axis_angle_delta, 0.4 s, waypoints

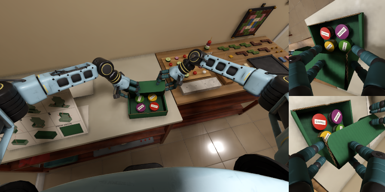R 540 -151 192, 4 60 -80, 25 77 59, 48, tips 18 -32 131, 19 32 131, -19 32 131, -19 -33 131. L 504 20 185, 1 -46 -89, 21 87 -44, 58, tips 19 37 131, 19 -37 131, -19 -36 132, -19 39 131. Base. Head -6 57. Camera 123 -6 738, 54 -5 -84, -10 -99 0

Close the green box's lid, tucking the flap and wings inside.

right position: -3.0 0.0 -1.4; rotation: 0.01 -1.00 0.00 13.7; gripper: 4.8; thumb: 0.0 0.0 0.0; index: 0.0 0.0 0.1; middle: 0.0 0.0 0.0; ring: 0.0 0.0 0.0
left position: -2.5 -0.2 -2.0; rotation: 0.43 -0.67 -0.60 7.4; gripper: 5.8; thumb: 0.0 0.0 0.0; index: 0.0 -0.1 0.0; middle: 0.0 0.1 0.0; ring: 0.0 -0.4 0.1
